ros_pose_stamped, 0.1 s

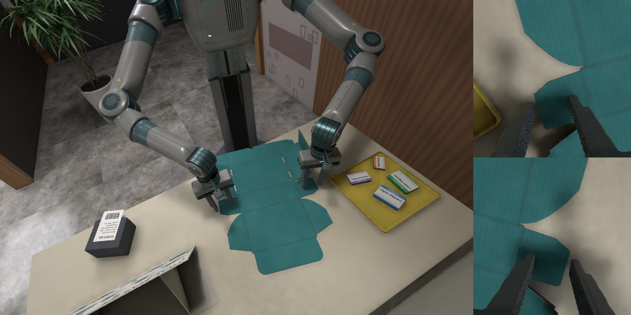R 660 -169 22, -1 7 -100, 11 -99 -7, 50. L 660 173 21, -1 -7 -100, -11 -99 7, 51. Base. Camera 1138 -107 790, -67 3 -74, 20 97 -14
right_pose: {position: {x: 0.6605, y: -0.1695, z: 0.0219}, orientation: {x: -0.998, y: -0.055, z: 0.002, w: 0.037}}
right_gripper: {position: 0.0504}
left_pose: {position: {x: 0.6599, y: 0.1731, z: 0.0212}, orientation: {x: 0.998, y: -0.054, z: -0.003, w: 0.034}}
left_gripper: {position: 0.0505}
base: {forward: 0.0000, left: 0.0000, turn_left: 0.000}

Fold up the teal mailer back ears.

right_pose: {position: {x: 0.6601, y: -0.1681, z: 0.0120}, orientation: {x: -0.998, y: -0.054, z: 0.002, w: 0.037}}
left_pose: {position: {x: 0.6599, y: 0.1713, z: 0.0113}, orientation: {x: 0.998, y: -0.054, z: -0.002, w: 0.034}}
base: {forward: -0.0001, left: 0.0000, turn_left: 0.000}
